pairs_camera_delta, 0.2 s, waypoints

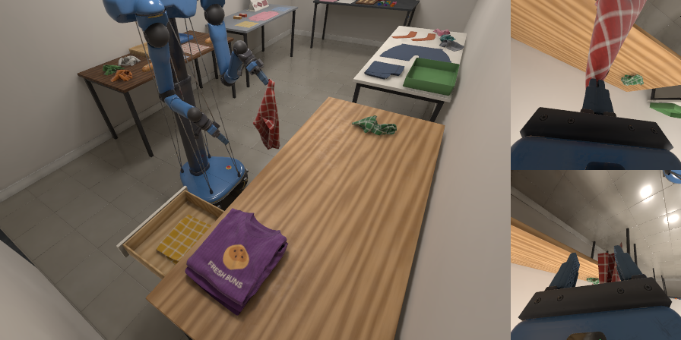R -180 -174 1496, 63 52 58, -39 -43 81, 65. L 60 -481 1421, 64 76 15, 37 -48 80, 2. Base. Camera 1798, -4 -73 -68

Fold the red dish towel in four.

R: position x=+0 y=+0 z=+0 | L: position x=+0 y=+0 z=+0 rotation rx=+0.1 ry=+0.1 rz=+0.0 grip=-2 | base forward=+0 left=+0 turn_left=+0.0
